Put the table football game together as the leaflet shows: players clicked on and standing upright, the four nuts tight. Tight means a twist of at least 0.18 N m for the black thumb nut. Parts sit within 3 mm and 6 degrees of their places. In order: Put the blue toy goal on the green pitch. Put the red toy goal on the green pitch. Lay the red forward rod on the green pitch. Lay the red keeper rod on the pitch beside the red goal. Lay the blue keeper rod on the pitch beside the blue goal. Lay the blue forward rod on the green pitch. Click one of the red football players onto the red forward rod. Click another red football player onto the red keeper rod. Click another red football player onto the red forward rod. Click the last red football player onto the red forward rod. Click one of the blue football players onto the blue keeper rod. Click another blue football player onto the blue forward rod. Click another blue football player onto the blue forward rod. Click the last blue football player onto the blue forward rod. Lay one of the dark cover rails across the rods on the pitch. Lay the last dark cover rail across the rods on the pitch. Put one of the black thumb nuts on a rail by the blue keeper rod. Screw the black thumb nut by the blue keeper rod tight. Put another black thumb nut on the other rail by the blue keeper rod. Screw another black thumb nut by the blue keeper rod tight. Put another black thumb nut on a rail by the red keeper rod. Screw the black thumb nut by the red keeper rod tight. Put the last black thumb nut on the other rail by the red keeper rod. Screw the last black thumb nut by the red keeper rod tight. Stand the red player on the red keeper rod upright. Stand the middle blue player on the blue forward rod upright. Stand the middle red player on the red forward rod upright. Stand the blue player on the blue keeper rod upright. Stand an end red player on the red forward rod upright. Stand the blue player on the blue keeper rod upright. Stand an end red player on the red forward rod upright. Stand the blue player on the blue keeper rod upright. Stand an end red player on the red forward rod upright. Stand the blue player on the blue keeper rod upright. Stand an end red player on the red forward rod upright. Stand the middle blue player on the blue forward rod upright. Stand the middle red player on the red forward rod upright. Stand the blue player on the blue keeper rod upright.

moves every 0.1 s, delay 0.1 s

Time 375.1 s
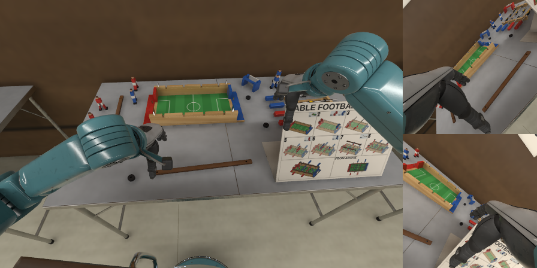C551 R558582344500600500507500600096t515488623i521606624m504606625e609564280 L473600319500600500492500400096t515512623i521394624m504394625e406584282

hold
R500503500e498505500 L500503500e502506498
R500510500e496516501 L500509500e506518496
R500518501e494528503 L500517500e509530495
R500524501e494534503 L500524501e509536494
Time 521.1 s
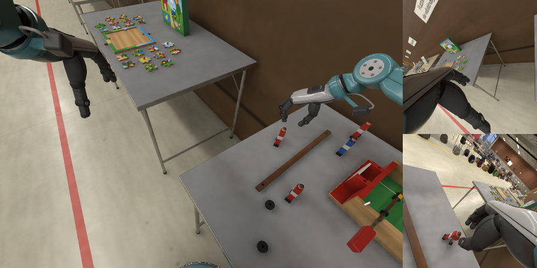C551 R576601354500600500412500548034t515522624i521571626m504571626e618549277 L449555329500600497492497400096t515512623i521394624m504394625e385539285

hold
hold
hold
hold
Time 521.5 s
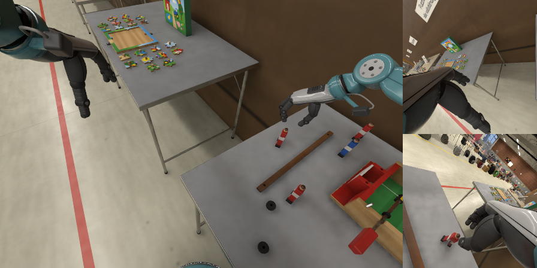C551 R576601354500600500412500548034t515522624i521571626m504571626e618549277 L449555329500600497492497400096t515512623i521394624m504394625e385539285

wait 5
R501500500
hold
hold
hold
R499510500
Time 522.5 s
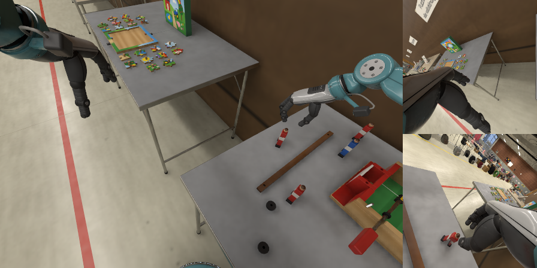C551 R576601354500600500412500548034t515522624i521571626m504571626e618549277 L449555329500600497492497400096t515512623i521394624m504394625e385539285

R498522501
R498530501
R499531501
R499526500
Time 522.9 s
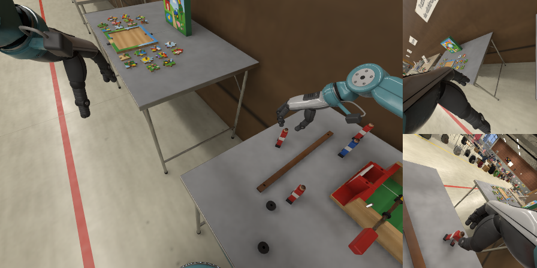C551 R575610354500600500412500548034t515522624i521571626m504571626e616554277 L449555329500600497492497400096t515512623i521394624m504394625e385539285

R500519500
R500510500
hold
hold
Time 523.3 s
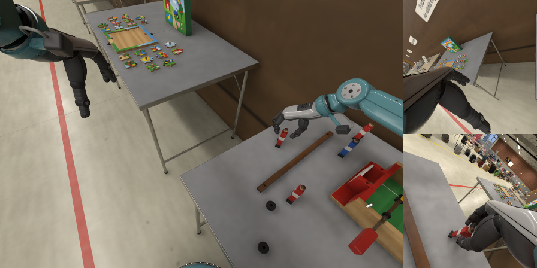C551 R575617354500600500412500548034t515522624i521571626m504571626e615556277 L449555329500600497492497400096t515512623i521394624m504394625e385539285

hold
Rt500506500i500494500m500494500
hold
Rt500505500i500493500m500494500
Rt500504500i500493499m500494499
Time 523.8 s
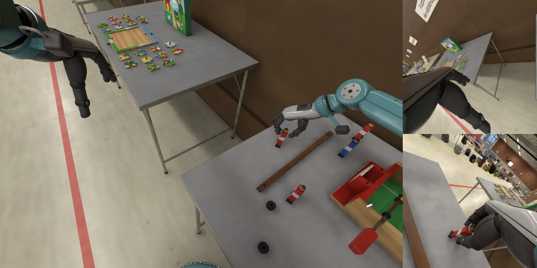C551 R575617354500600500412500548023t515528624i521565626m504566626e615556277 L449555329500600497492497400096t515512623i521394624m504394625e385539285

Rt500504500i500493499m500494499
Rt500504500i500494500m500494500
Rt500499500i500501500m500495500
Rt500504499i500499499m500500499
